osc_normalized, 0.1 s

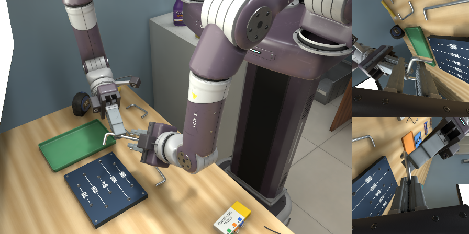R 444 -87 147, 29 88 -38, 5 38 92, 7. L 424 -43 142, 5 -90 -44, 63 37 -68, 24. Camera 731 453 700, -51 -57 -65, -75 67 0

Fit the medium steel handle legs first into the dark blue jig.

[0.000, 0.000, 0.000, 0.000, 0.000, 0.000, 1.00, -0.003, 0.014, 0.007, 0.000, 0.000, 0.000, 0.49]
